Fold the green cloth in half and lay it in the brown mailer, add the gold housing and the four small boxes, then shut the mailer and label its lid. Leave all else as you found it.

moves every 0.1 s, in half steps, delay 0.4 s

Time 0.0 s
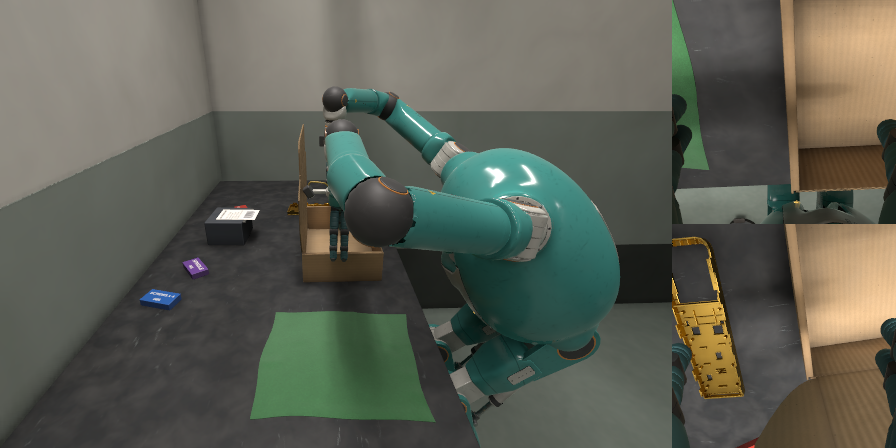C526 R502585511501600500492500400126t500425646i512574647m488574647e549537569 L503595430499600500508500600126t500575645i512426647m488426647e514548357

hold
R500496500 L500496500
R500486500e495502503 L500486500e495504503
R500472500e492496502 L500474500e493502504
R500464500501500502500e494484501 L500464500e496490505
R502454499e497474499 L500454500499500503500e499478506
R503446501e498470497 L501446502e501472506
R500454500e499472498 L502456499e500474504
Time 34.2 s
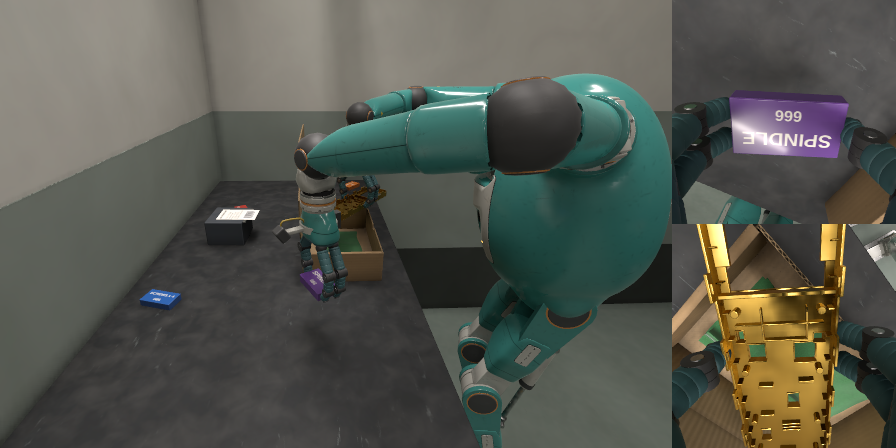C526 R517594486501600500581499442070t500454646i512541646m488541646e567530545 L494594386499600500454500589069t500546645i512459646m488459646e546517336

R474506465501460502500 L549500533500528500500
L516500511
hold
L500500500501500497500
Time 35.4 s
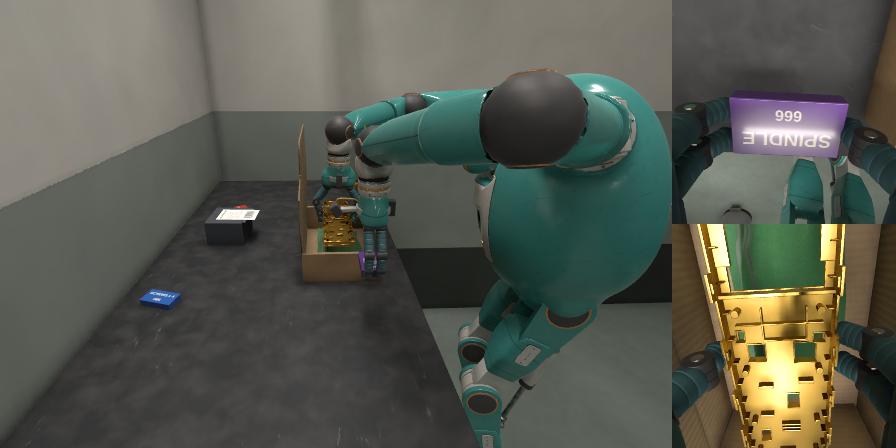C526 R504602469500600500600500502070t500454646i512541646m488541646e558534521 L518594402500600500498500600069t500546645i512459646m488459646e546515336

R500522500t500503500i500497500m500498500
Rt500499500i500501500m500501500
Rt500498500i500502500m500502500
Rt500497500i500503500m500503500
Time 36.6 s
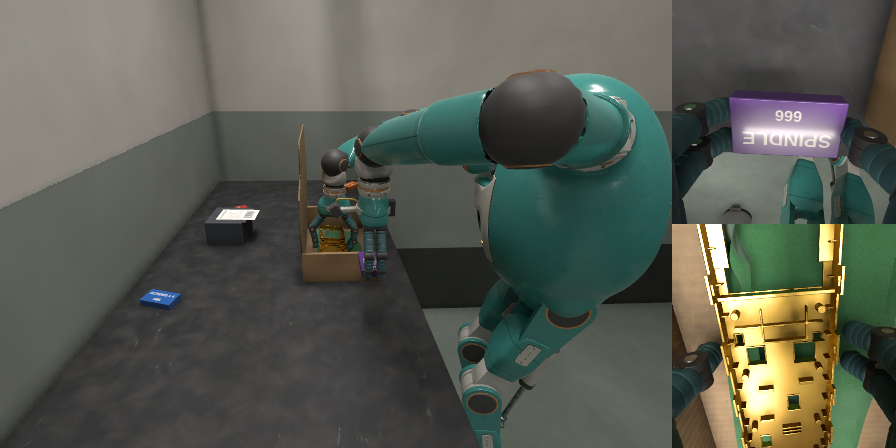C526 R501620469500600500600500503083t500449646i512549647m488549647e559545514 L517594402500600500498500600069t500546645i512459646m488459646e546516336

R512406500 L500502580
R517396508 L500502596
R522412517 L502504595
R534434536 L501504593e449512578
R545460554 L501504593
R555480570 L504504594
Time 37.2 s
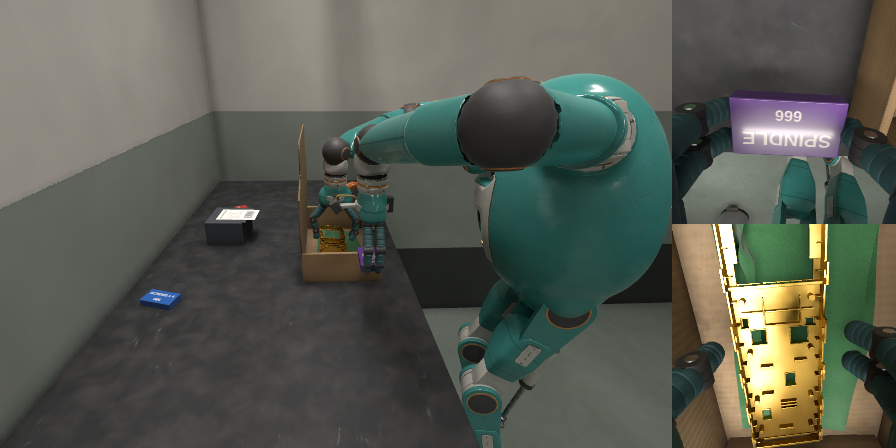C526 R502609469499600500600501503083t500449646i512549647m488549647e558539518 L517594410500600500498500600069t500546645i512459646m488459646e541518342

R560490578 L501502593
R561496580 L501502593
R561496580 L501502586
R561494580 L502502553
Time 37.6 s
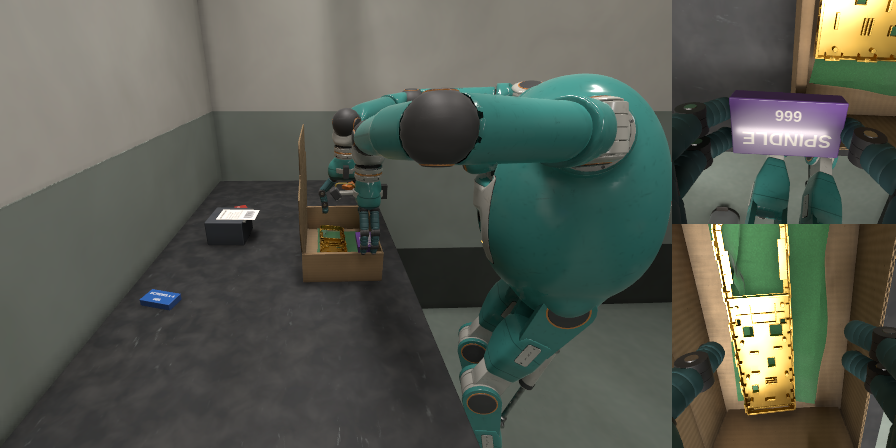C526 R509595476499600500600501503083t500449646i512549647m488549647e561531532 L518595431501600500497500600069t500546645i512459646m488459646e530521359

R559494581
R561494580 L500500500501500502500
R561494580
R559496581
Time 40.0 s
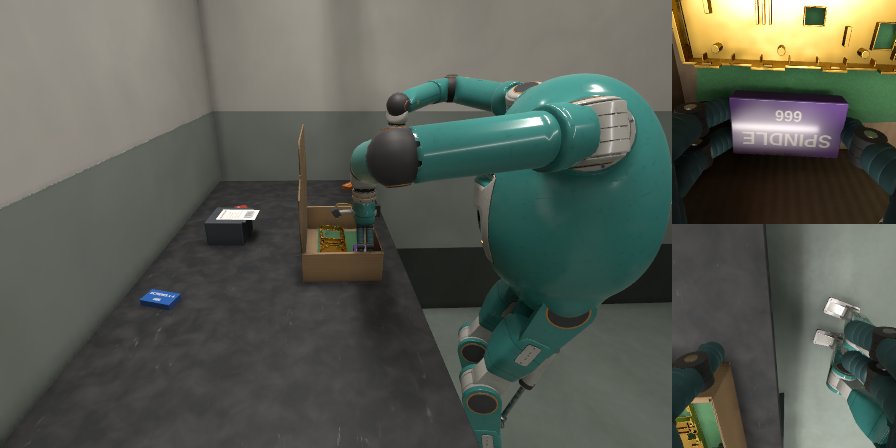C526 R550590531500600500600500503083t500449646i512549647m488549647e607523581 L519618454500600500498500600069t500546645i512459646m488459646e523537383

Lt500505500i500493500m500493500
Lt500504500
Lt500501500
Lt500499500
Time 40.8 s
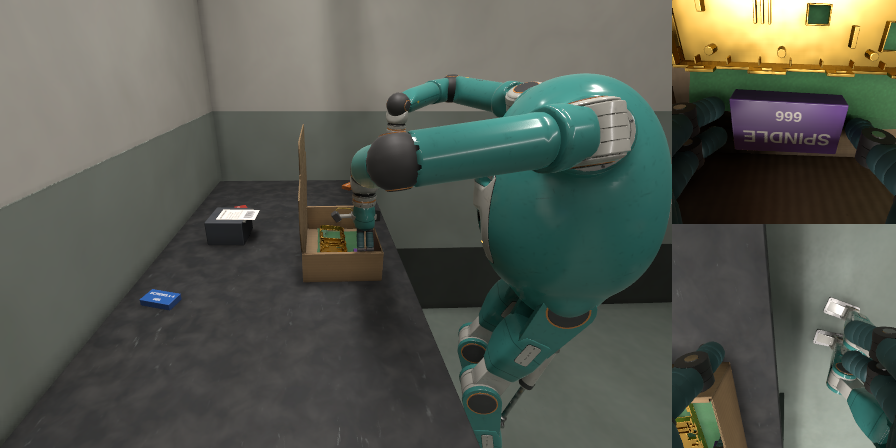C526 R550590531500600500600500503083t500449646i512549647m488549647e607523581 L519620454500600500498500600083t500551645i512451647m488451646e523538383

R450510568502438499500 L499406498t500503500i500496500m500496500
R444510581502426499500 L499394494500498500500
R444512581502426499500 L502410480499496498500
R443510580500426500500 L500436455499492498500
R444510577500424500500 L500466427500486500500
R444510577502424499500 L502486407500482500500e528476412
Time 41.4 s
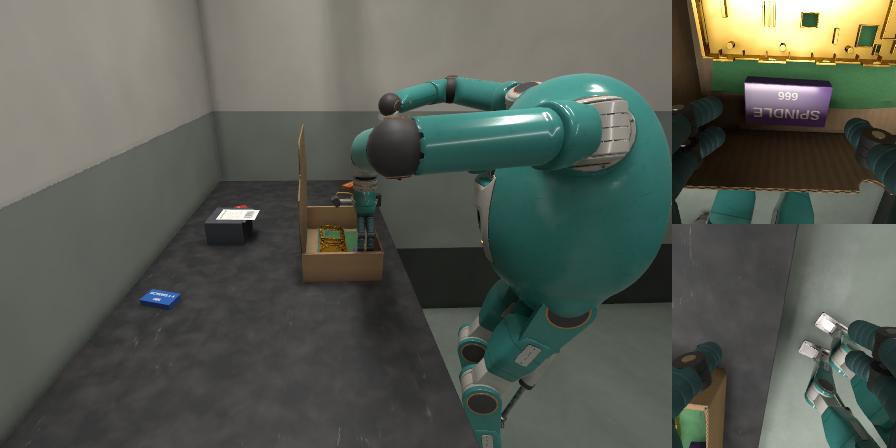C526 R544592540500600500595500532088t500447646i512552647m488552647e607524581 L518606453499600500497500600086t500552646i512449647m488449646e523532381

R443510580503424501500 L503496397499480498500e537478407
R443510580501424502500 L502498393499478498500e546482406
R449510574503430501500 L502500393500478500500e553482406
R469506545503456501500 L502500393500478500500
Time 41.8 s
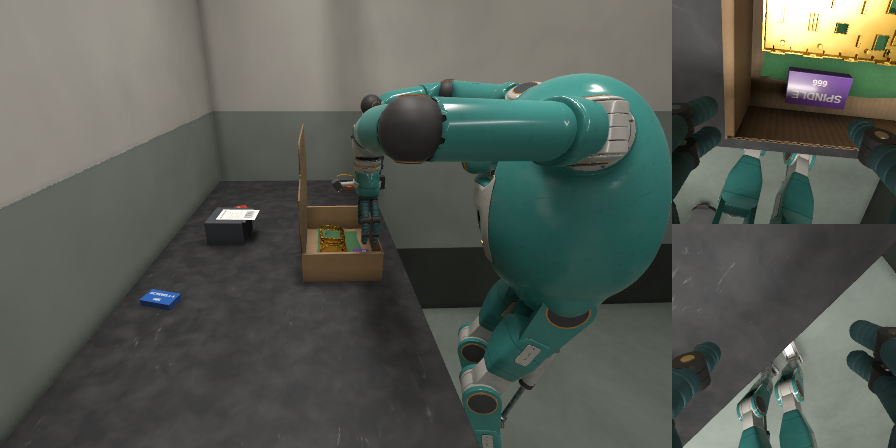C526 R531594558501600499563500578089t500446646i512553647m488553647e604526580 L519595441499600500489500599089t500554645i512447647m488447646e525523370

R490502514 L502500393499480498500
L502496393499480498500
L503500395500478500500
R500502500 L503500395498478501500
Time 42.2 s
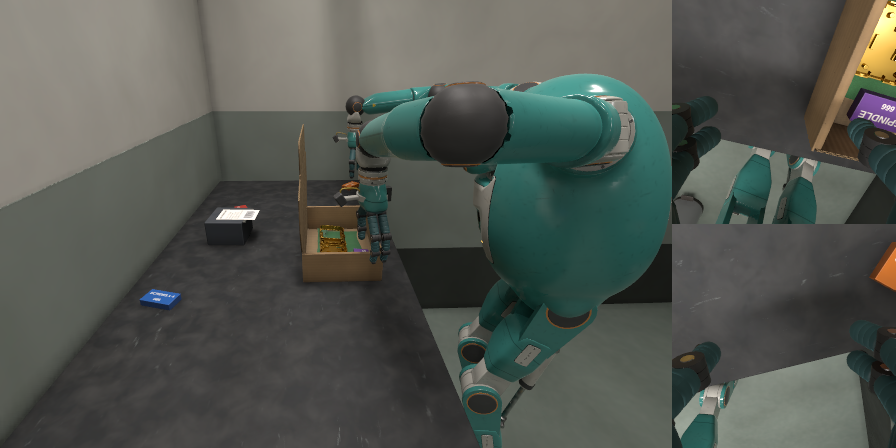C526 R520597574500600500516500599089t500446646i512553647m488553647e595530575 L519594418500600501473499596089t500554645i512447647m488447646e535519349

L501500396498480501500
L500500394499480498500
L502500393499478498500
L502498393500478500500
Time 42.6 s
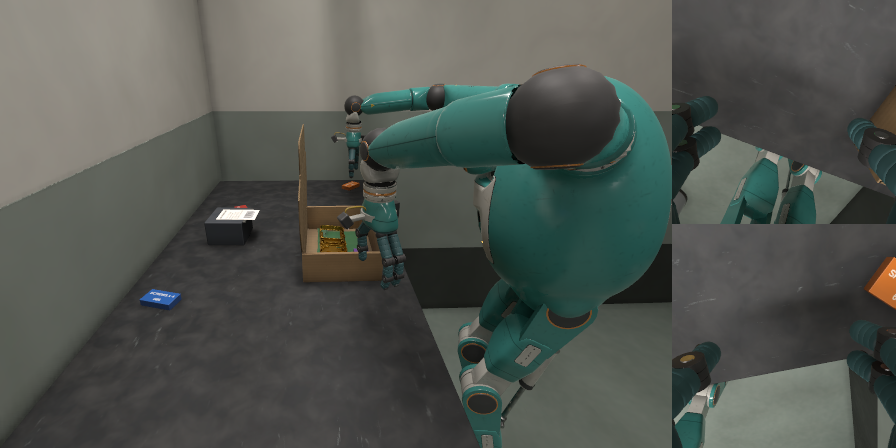C526 R519596575500600500513500599089t500446646i512553647m488553647e594530575 L519594394500600501457499590089t500554645i512447647m488447646e551514332

L503498402500480500500
L500500439
hold
L500500500498500501500
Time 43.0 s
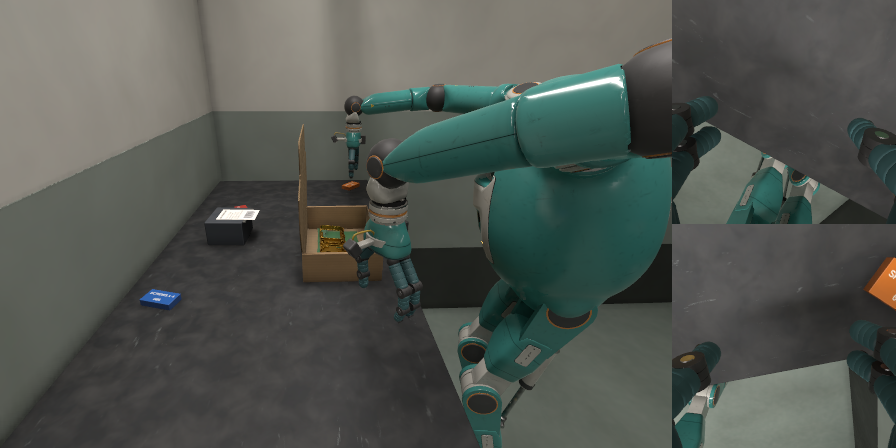C526 R519596575500600500513500599089t500446646i512553647m488553647e594530575 L520594370500600500443500582089t500554645i512447647m488447646e567509323

hold
hold
B501500499
L498500501 B508502492
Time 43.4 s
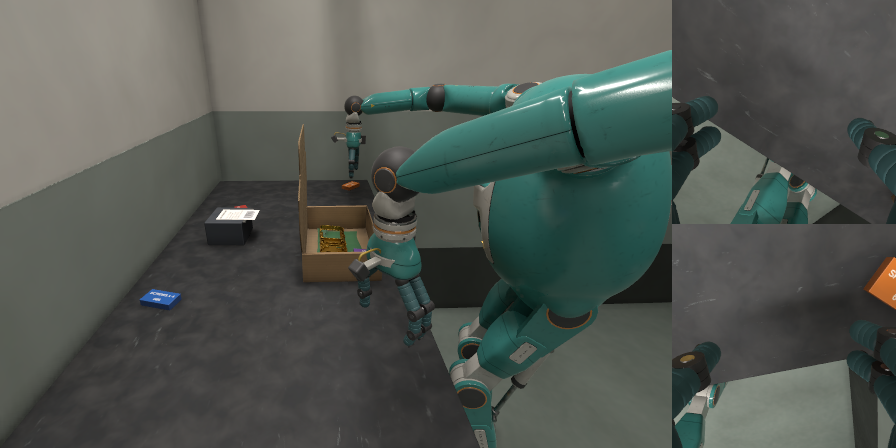C526 R519596575500600500513500599089t500446646i512553647m488553647e594530575 L520594359500600500438500578089t500554645i512447647m488447646e576506320

B521504479
B535507465
B546509454
B554510447
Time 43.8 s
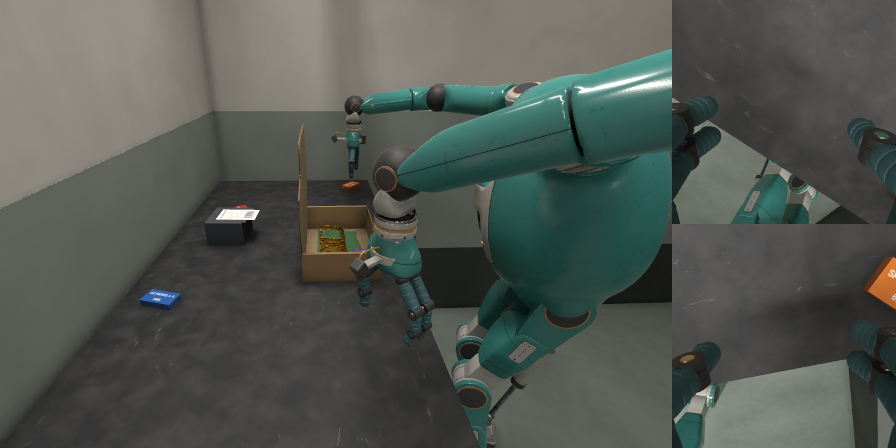C526 R519596575500600500514500599089t500446646i512553647m488553647e594530575 L520594360500600500438500579089t500554645i512447647m488447646e576506320

B557510444
B555510445
B549509451
B539507461
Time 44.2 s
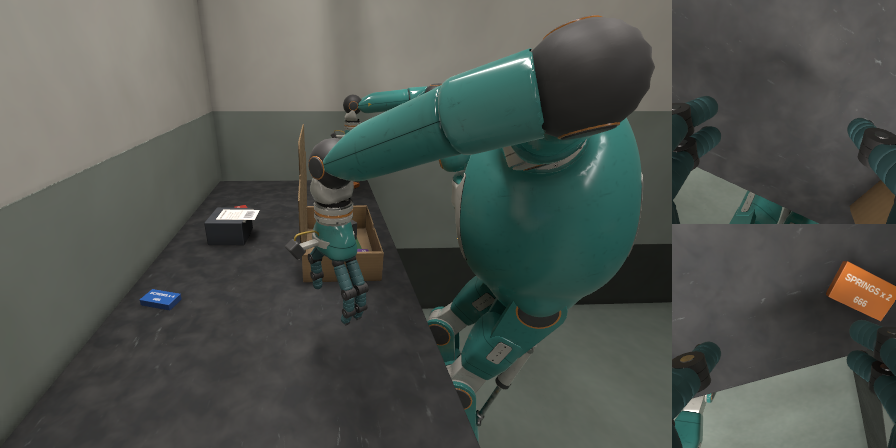C526 R518596588500600500525500597089t500446646i512553647m488553647e593530579 L493594375500600500448500585089t500554645i512447647m488447646e550506327

B526505474
B512502488
hold
hold
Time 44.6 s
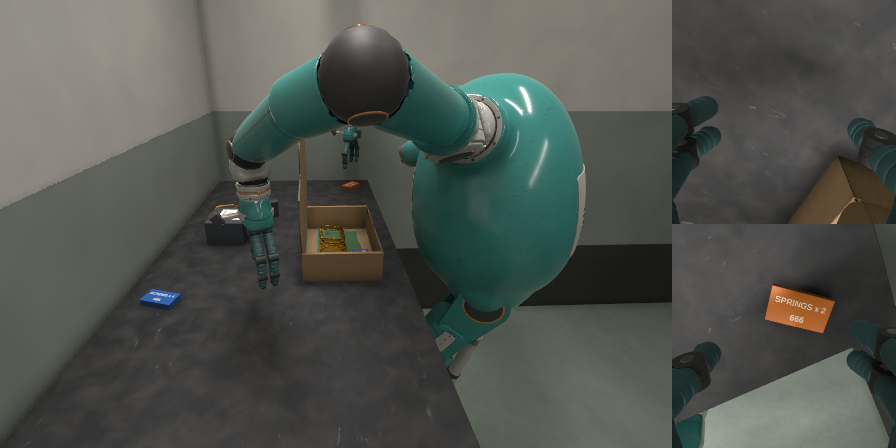C526 R518597606500600500539500592089t500446646i512553647m488553647e591530586 L463594398500600500460500592089t500554645i512447647m488447646e507506345

hold
hold
hold
hold
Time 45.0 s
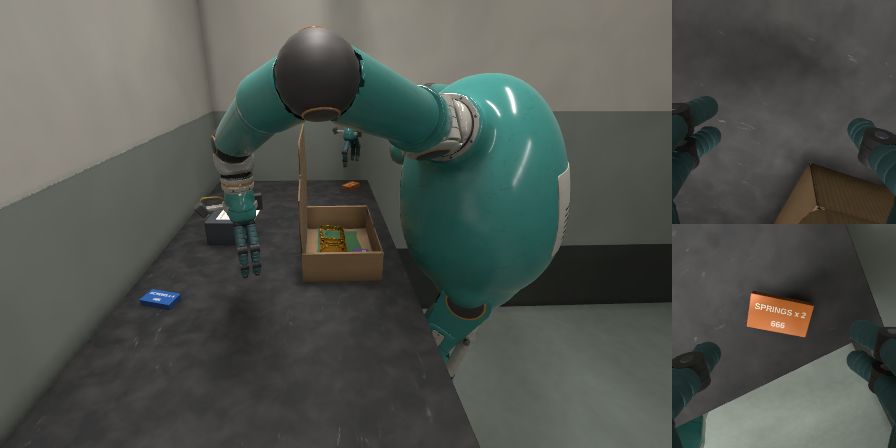C526 R519596612500600500543500590089t500446646i512553647m488553647e591530589 L454594407500600500465500594089t500554645i512447647m488447646e494506352

hold
hold
hold
L457504503500478500500
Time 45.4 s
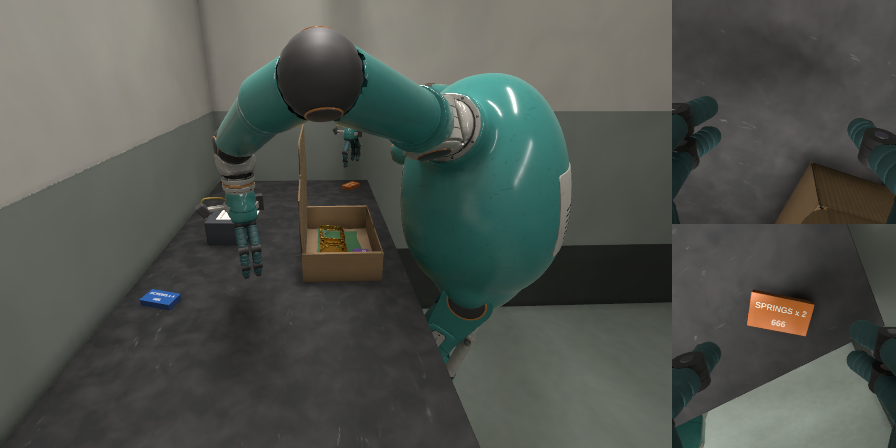C526 R519597612500600500543500590089t500446646i512553647m488553647e591530589 L454594407500600500465500594089t500554645i512447647m488447646e495506352

L413506504500458500500
L401508503500450500500
L404506500500448500500
L407502498500450500500
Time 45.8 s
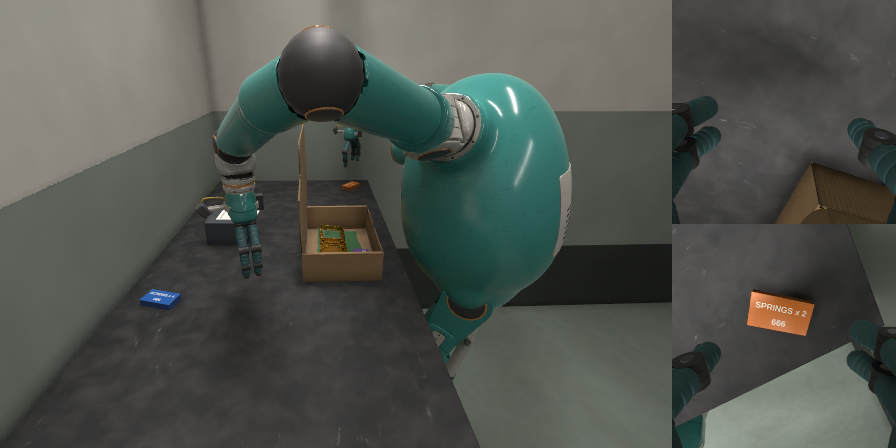C526 R519596612500600500543500590089t500446646i512553647m488553647e591530589 L453594407500600500463500593089t500554645i512447647m488447646e495506352

L407502498498450501500
L406504499498450501500
L406504499499450503500
L405504498499450503500
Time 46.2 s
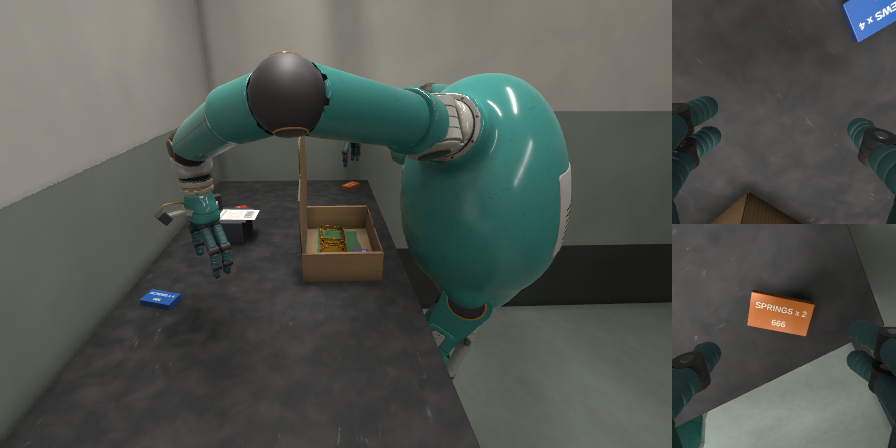C526 R519596612500600500543500590089t500446646i512553647m488553647e591530589 L432595407501600500431500572089t500554645i512447647m488447646e485512359

L412504498498452501500
L445502499498470501500
hold
hold
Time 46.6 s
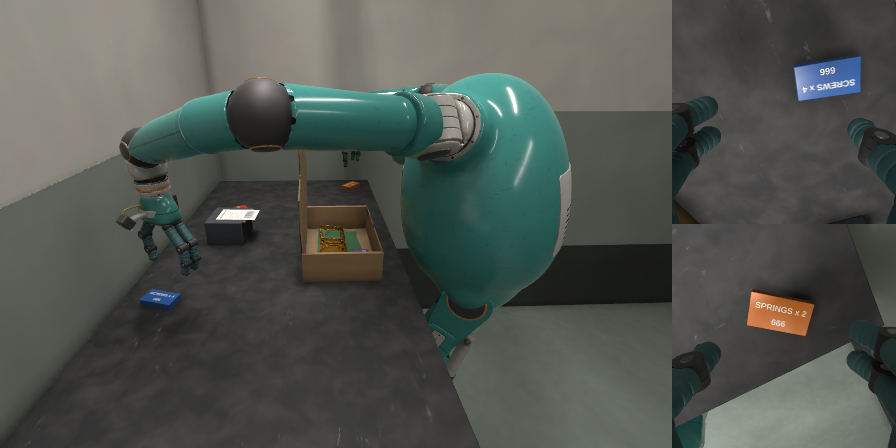C526 R519596612500600500543500590089t500446646i512553647m488553647e591530589 L411596407501600500409500541089t500554645i512447647m488447646e475519370

hold
hold
hold
R500544496500526500500 L499546510e494514513
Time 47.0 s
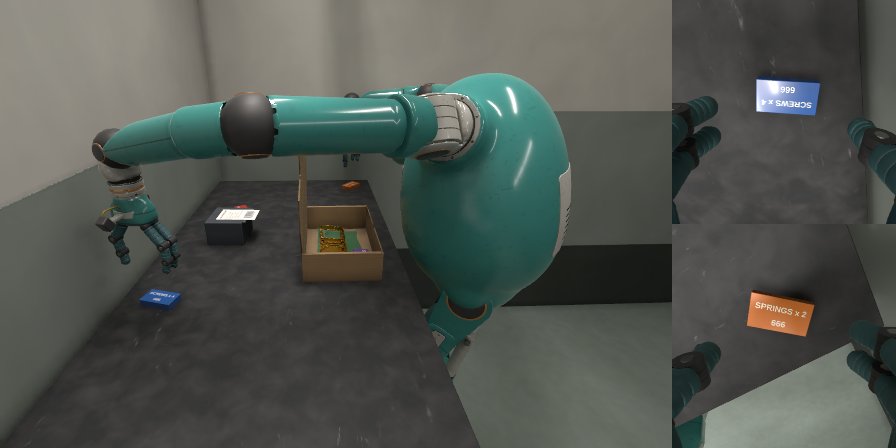C526 R519596612500600500543500590089t500446646i512553647m488553647e591530589 L402596407501600500403501524089t500554645i512447647m488447646e469524380

R500588493500548500500 L498592520500502500500
R500604496500536500500 L499606522
R499586498500516500500 L499590514501502502500
R502566499 L500564504
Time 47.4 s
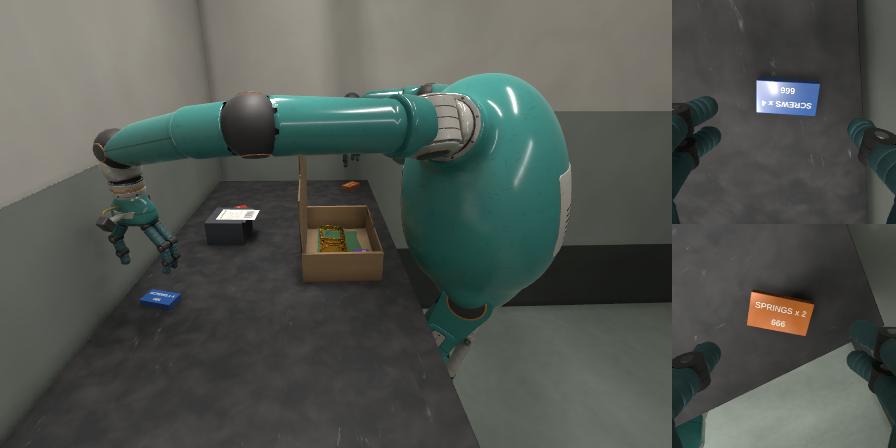C526 R519597612500600500545500589089t500446646i512553647m488553647e591530589 L401597407500600500403500524089t500554645i512447647m488447646e469524380

R502546499t500507500i500496500m500496500 L500540500t500493500i500504500m500505500
R500522500t500514500i500488500m500488500 L500518500t500485500i500512500m500512500
Rm500488500 Lt500487500i500512500m500512500
Rt500508500i500488500m500488500 L500502500i500512500m500512500
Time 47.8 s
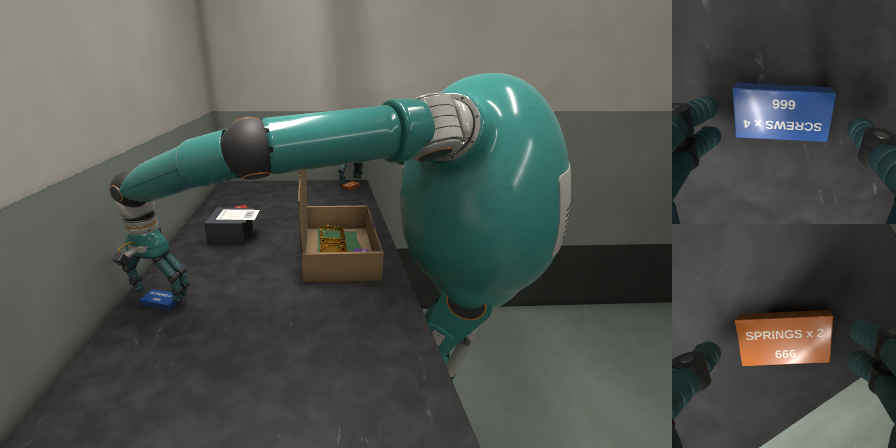C526 R519618611501600500564500577089t500446646i512553647m488553647e588540588 L401618411500600500403500526089t500554645i512447647m488447646e467533385

R500502500t500494500i500499500m500499500 Lt500508500i500502500m500501500
Rt500499500i500497500m500498500 Lt500503500i500503500m500503500
Rt500506500i500495500m500496500 Lt500497500i500505500m500505500
Rt500509499i500493499m500493499 Lt500489499i500510499m500511499
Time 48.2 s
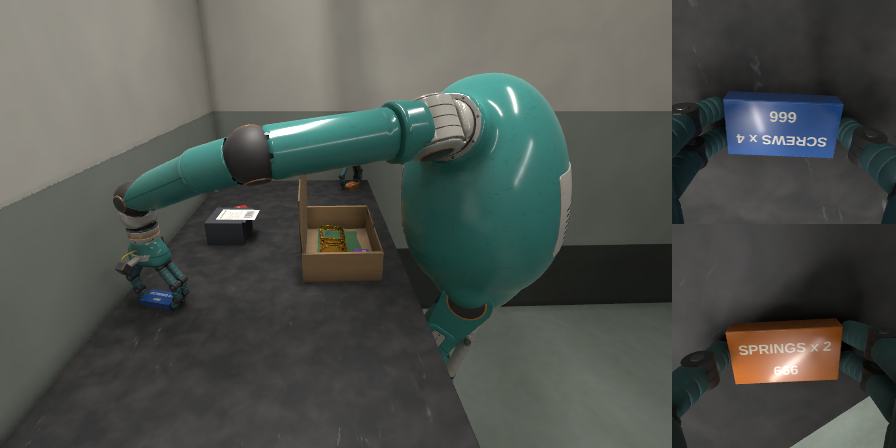C526 R519622611500600500564500577072t500456646i512545647m488545647e587543587 L401622411500600500403500525072t500544646i512454646m488455646e467536387

Rt500510499i500490499m500489499 Lt500489499i500511499
Rt500511499i500489499m500489499 Lt500489499i500511499m500512499
Ri500489499 Lt500489499i500511499m500512499
Rt500512499
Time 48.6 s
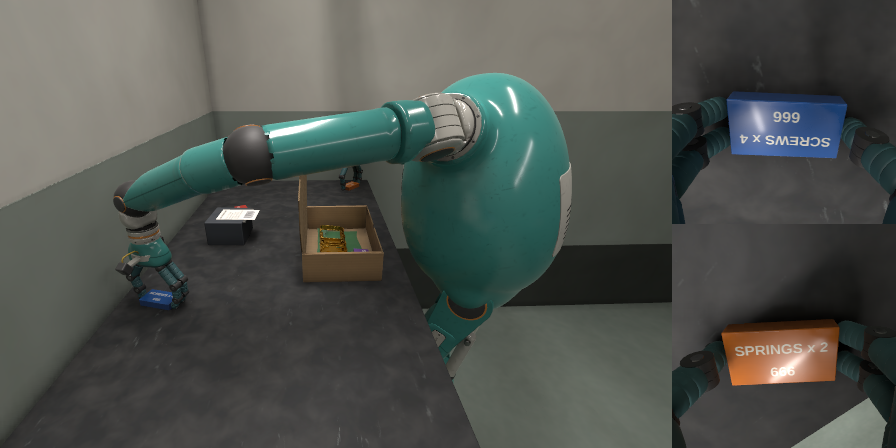C526 R519622611500600500564500577072t500454646i512543647m488543647e587543587 L402622411500600500403500525073t500546646i512456646m488456646e467536387

hold
Li500510500
L498502501500500500500
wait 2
R500468500 L498468501
R500436500 L498434501
R500416500 L500406500
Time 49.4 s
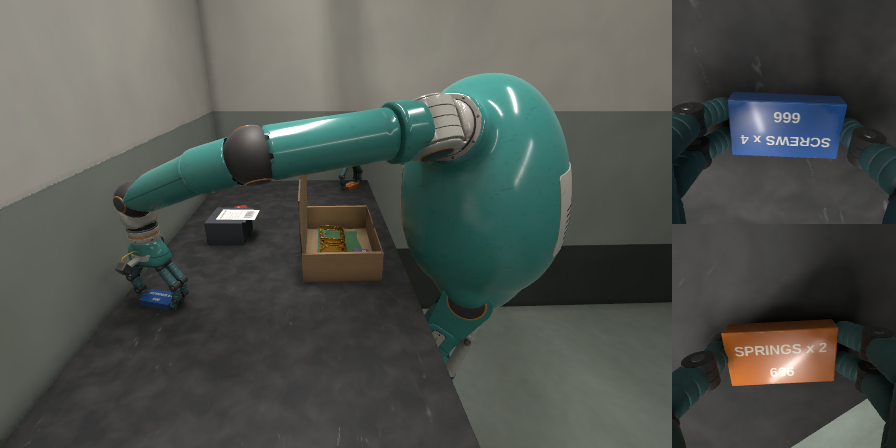C526 R519622611500600500564500577069t500455646i512541646m488541646e587543587 L402622411500600500403500525069t500545645i512458646m488459646e467537387

R502420499 L507402503
R500416500 L518412515
R499420498 L536432527
R499450498 L557456543
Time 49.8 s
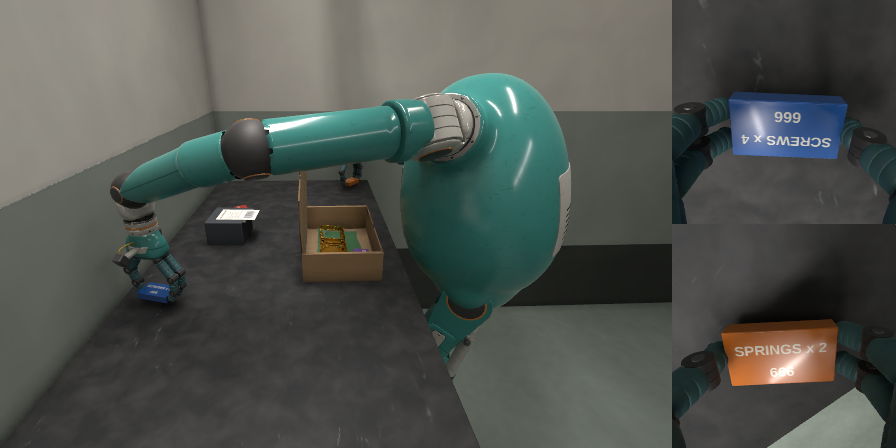C526 R519615611500600500564500577069t500455646i512541646m488541646e589539588 L401615411500600500403500526069t500545645i512459646m488459646e467532385

R500484500 L572474556
L581486563
L582486565
L583488566e505480497
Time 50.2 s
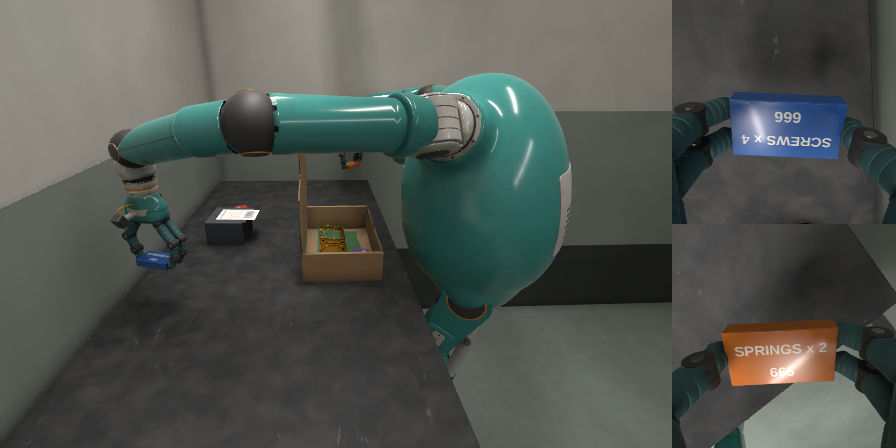C526 R519597611500600500564500577069t500455646i512541646m488541646e591531589 L406596414500600500403500525069t500545645i512459647m488459646e470522379

L577490560
L548494536
L516498511
hold
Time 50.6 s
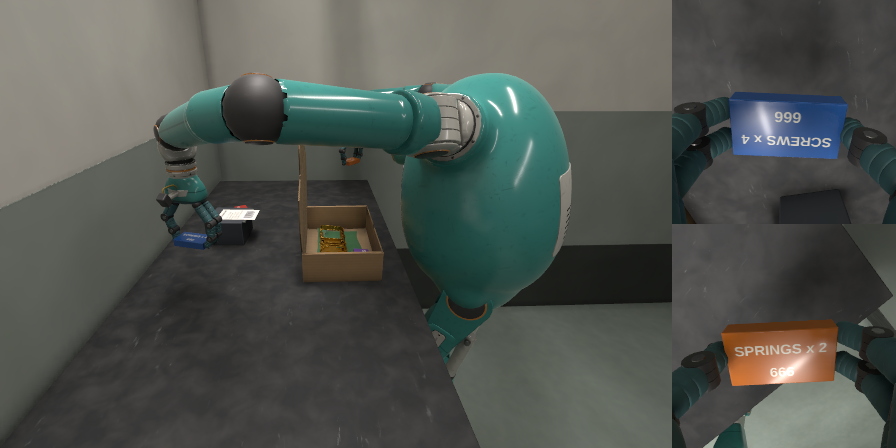C526 R519595611500600500564500577069t500455646i512541646m488541646e591530589 L422592427499600500403499525069t500545645i512459647m488459646e473517374

hold
B499500501
B497498507
B492494519
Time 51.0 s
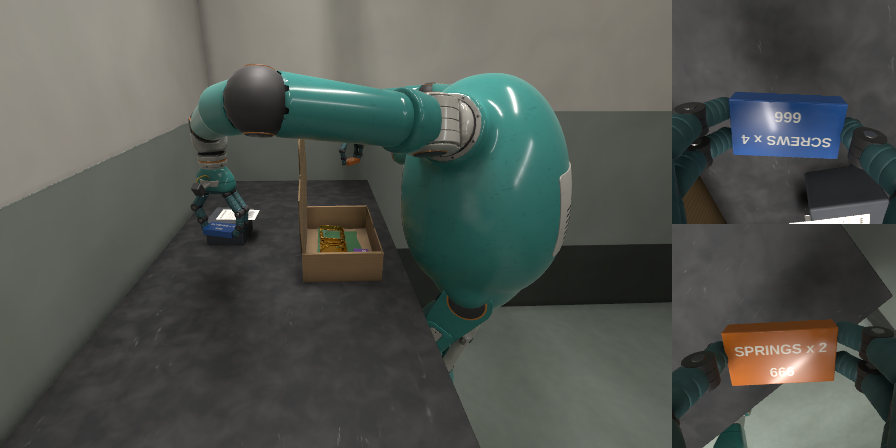C526 R519595611500600500564500577069t500455646i512541646m488541646e591530589 L433590436499600500403499525069t500545645i512459647m488459646e473515375

B486489532
B481485545
B476481555
B473478564
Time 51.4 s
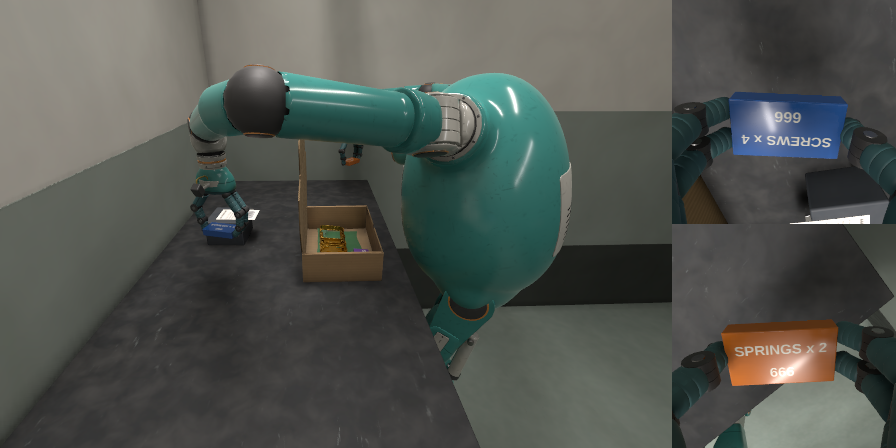C526 R518595610501600500563500577069t500455646i512541646m488541646e590530589 L434590435500600500403500525069t500545645i512459647m488459646e474515374

B471476570
B470475573
B469474574
B470475572
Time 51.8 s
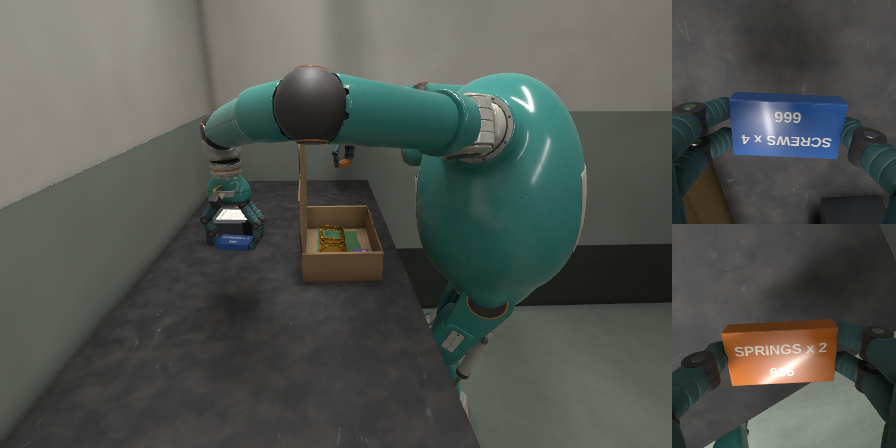C526 R509595601501600500553500585069t500455646i512541646m488541646e583530590 L448590416500600500401500512069t500545645i512459647m488459646e496515361

L501500502 B472476568
B475479561
B478482553
B483486542
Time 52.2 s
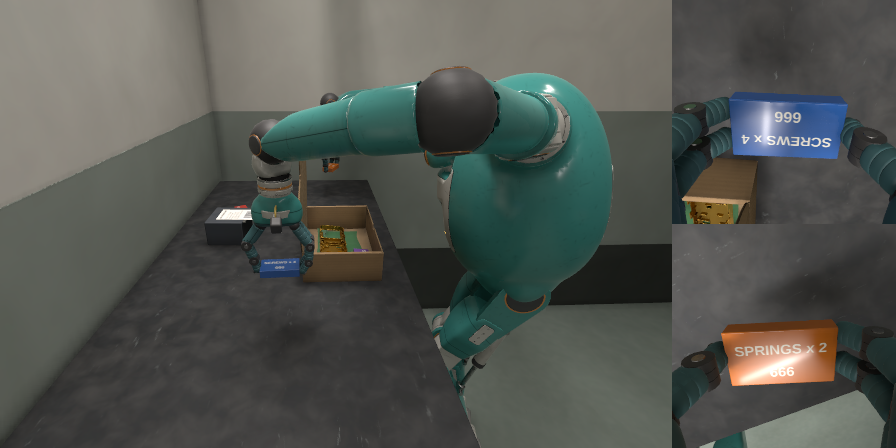C526 R497595584501600500533500594069t500455646i512541646m488541646e571530589 L477590390500600500401500490069t500545645i512459647m488459646e536515347

B488491530
R497500499498500501500 B493495516
hold
hold
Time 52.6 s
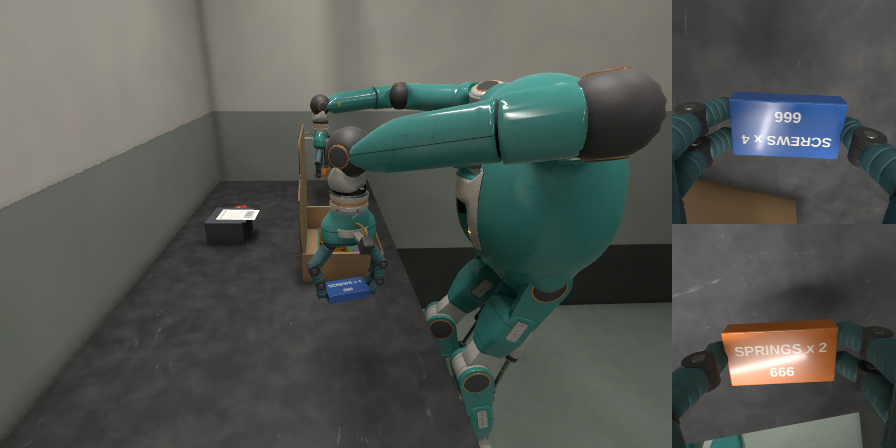C526 R489595567500600500514500599069t500455646i512541646m488541646e561530586 L507590373500600500404500471069t500545645i512459647m488459646e573515342

hold
hold
hold
R532498461500494500500 L511502540500528500500
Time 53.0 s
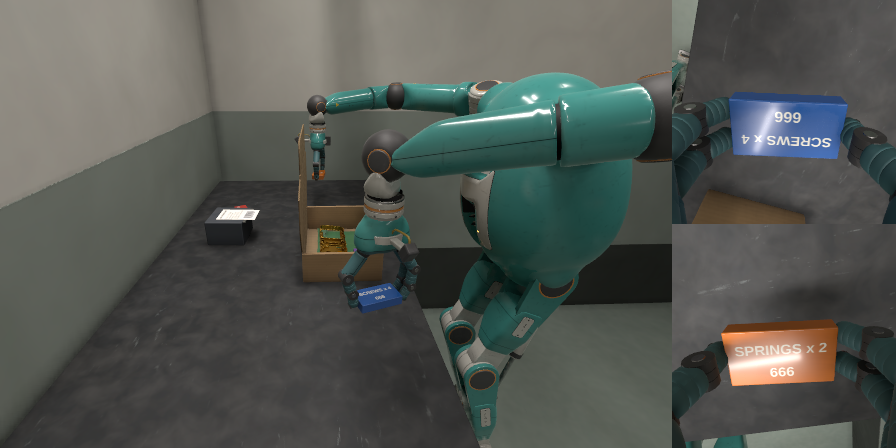C526 R487595561500600500508500600069t500455646i512541646m488541646e558530585 L517590369500600500406500465069t500545645i512459647m488459646e585515341

R563498423500490500500 L520504582500556500500
R579498418500490500500 L515506604500568500500
R584498427500490500500 L504506610500572500500
R586500430500490500500 L498508612502572499500
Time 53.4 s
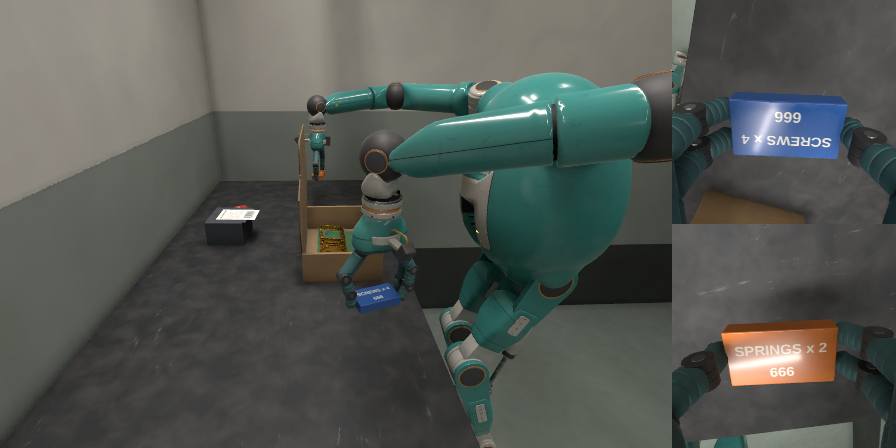C526 R487595561500600500509500600069t500455646i512541646m488541646e558530585 L516590369500600500406500466069t500545645i512459647m488459646e584515341

R579500435499492498500 L497508613502570499500e437512543
R549500461 L498508612501570502500e434510550
R516498488 L498506612501572502500e435512554
L499510613502572499500e435518562
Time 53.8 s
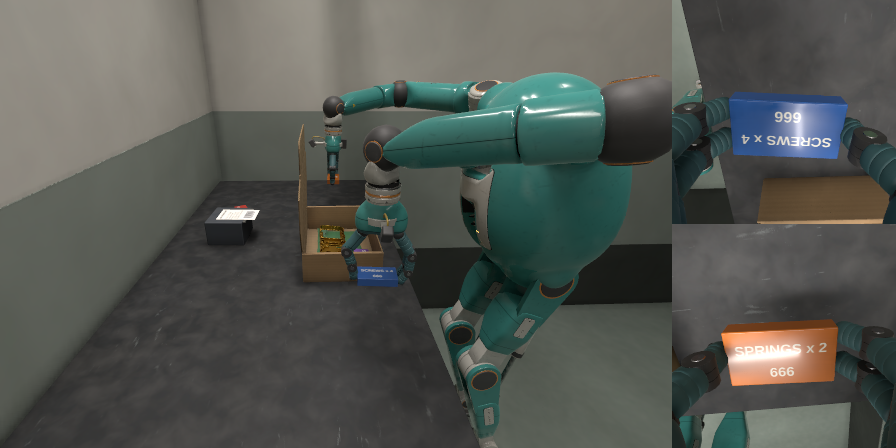C526 R503594545499600500501500600069t500455646i512541646m488541646e563528590 L519592390500600500401500513069t500545645i512459647m488459646e577517345

L497504613503570501500
L498506612501570502500
L498508612500570500500
L498508612500570500500
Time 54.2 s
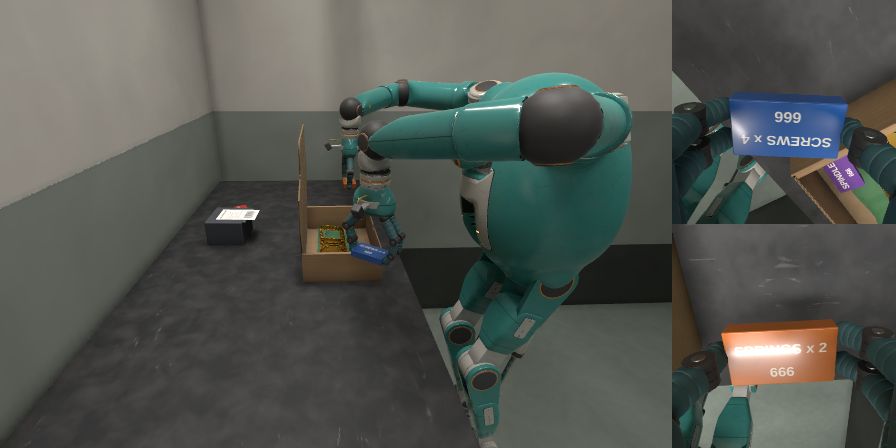C526 R514595536500600500497500600069t500455646i512541646m488541646e565528592 L519594414500600500422500563069t500545645i512459647m488459646e563520356

L499506604503566501500
L499504564501540502500
L500502519500514500500
R501500497
